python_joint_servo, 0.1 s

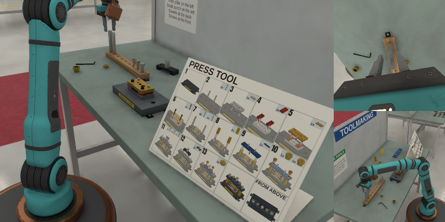R joints -20 12 79 0 90 133, 735 250 1026, 0 0 -100, 93 -38 0, 36. Base. Camera -460 -871 1418, 74 47 -48, 54 -84 3
arm.servo_j([-0.356, 0.208, 1.371, -0.003, 1.562, 2.316])
arm.gripper.move(0.036)
base.move(0.000, 0.000, 0.000)

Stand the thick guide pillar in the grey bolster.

arm.servo_j([-0.357, 0.207, 1.447, 0.000, 1.484, 2.315])
